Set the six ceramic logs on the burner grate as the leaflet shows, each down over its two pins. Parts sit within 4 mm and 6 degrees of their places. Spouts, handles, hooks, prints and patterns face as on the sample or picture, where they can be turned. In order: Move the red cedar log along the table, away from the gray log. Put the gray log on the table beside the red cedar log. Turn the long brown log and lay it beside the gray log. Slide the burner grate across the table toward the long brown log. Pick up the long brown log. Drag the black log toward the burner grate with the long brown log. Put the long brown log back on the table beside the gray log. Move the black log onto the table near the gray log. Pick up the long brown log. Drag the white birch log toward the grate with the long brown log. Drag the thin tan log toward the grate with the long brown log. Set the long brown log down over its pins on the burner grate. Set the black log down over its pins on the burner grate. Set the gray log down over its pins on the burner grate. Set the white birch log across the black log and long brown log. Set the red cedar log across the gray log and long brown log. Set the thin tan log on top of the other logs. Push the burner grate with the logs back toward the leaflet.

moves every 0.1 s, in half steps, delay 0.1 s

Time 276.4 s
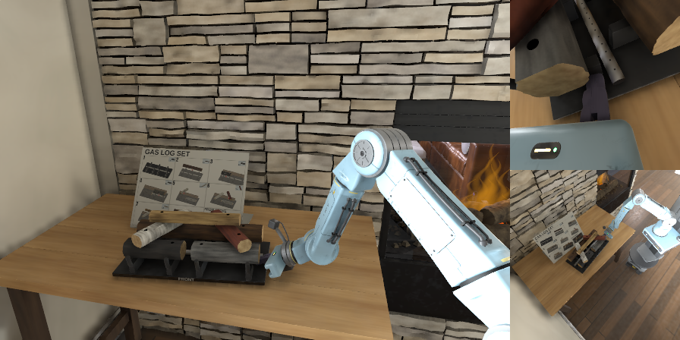C519 R496651466416543533536499593000e562556422

R427504479500506500500
R428504482500504500500
R434504483501502503500
R441504487501500503500
R447504488
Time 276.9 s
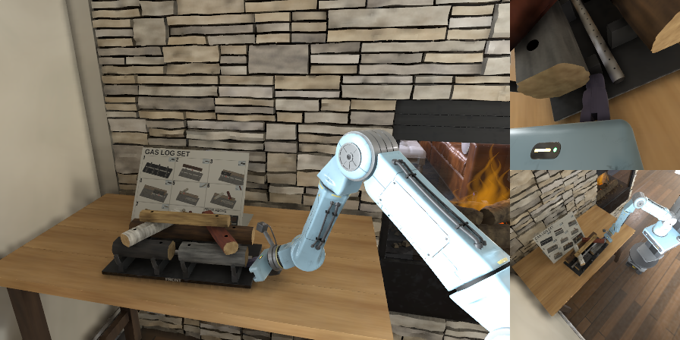C519 R488651463419543540543499590000e554556417

R450504490
R450504490499496502500
hold
hold
R461504492501494503500
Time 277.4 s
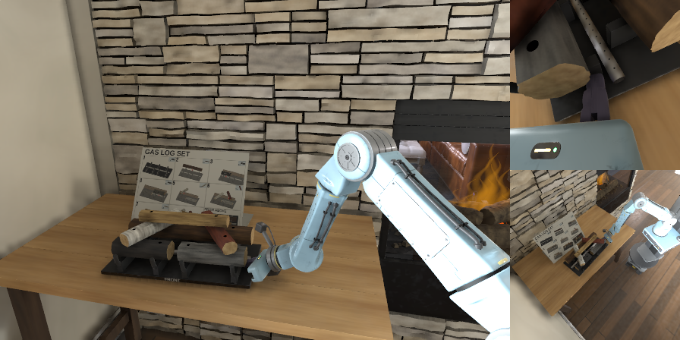C519 R488651463420544541545499589000e552556416

R476500493
R507496492
R540490491
R578484492e555472508
R596476490
